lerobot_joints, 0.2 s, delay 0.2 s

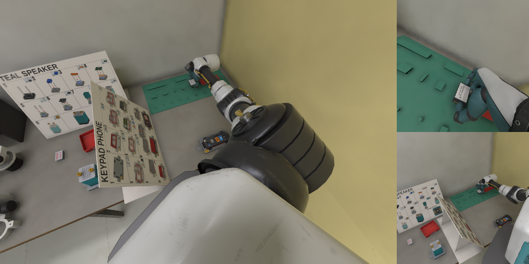R joints 27 38 51 43 -48 6, 520 -578 24, 10 20 -98, 88 -47 -1, 32, tips 16 15 109, 16 78 108, 7 44 64, -10 42 57, -22 41 52. Torso joints 448. Base. Head -50 60. Camera 35 -57 684, 32 -38 -87, -76 -64 0
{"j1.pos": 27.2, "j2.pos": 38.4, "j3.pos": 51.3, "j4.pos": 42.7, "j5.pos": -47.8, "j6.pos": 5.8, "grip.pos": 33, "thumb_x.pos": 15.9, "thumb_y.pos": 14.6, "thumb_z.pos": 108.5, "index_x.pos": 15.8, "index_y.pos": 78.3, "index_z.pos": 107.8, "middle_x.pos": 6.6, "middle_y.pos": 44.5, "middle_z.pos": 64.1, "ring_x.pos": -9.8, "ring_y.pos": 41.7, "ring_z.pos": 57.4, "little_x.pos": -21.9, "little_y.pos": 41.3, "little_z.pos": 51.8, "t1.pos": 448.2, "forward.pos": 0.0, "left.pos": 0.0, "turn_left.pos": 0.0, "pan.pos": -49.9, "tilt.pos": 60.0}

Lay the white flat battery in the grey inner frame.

{"j1.pos": 7.3, "j2.pos": 41.8, "j3.pos": 76.6, "j4.pos": 29.4, "j5.pos": -50.3, "j6.pos": 39.9, "grip.pos": 17, "thumb_x.pos": 15.8, "thumb_y.pos": 19.5, "thumb_z.pos": 107.7, "index_x.pos": 17.0, "index_y.pos": 73.7, "index_z.pos": 106.4, "middle_x.pos": 6.6, "middle_y.pos": 44.6, "middle_z.pos": 64.1, "ring_x.pos": -9.9, "ring_y.pos": 41.9, "ring_z.pos": 57.2, "little_x.pos": -21.2, "little_y.pos": 40.5, "little_z.pos": 52.3, "t1.pos": 448.2, "forward.pos": 0.0, "left.pos": 0.0, "turn_left.pos": 0.0, "pan.pos": -49.9, "tilt.pos": 59.9}
